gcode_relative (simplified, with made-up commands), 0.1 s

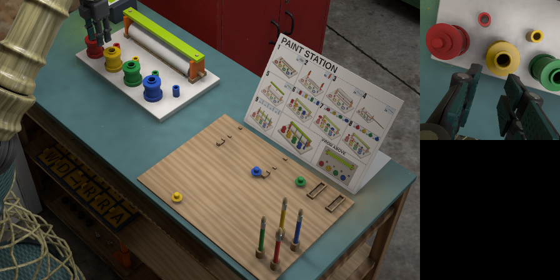R 626 186 163, 1 1 -100, 7 -100 -1, 32. Base. Camera -153 -1259 1407, 44 51 -73, 76 -65 0

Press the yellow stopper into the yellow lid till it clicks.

G91 G1 X-6.1 Y-22.5 Z-2.6
